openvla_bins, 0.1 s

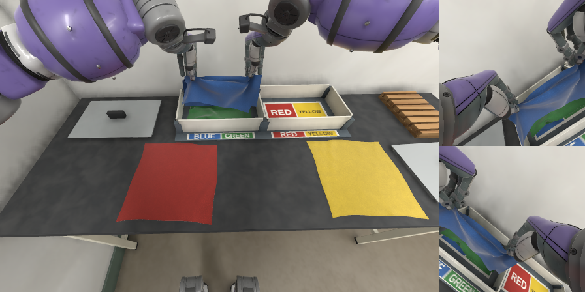R 91 -212 487, 0 58 82, -17 -80 57, 0, tips 16 44 123, 22 51 126, 6 50 125, -13 47 122. L -79 -209 485, 0 48 88, -3 88 -48, 0, tips 17 -36 124, 21 -50 126, 4 -46 125, -13 -47 122. Base. Head 0 54. Camera 470, 0 -58 -81

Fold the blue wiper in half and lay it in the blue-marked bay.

128 128 128 128 128 128 0 128 128 128 128 128 128 128 128 128 128 128 128 128 128 128 128 128 128 0 128 128 128 128 128 128 128 128 128 128 128 128 128 128 128 128 128
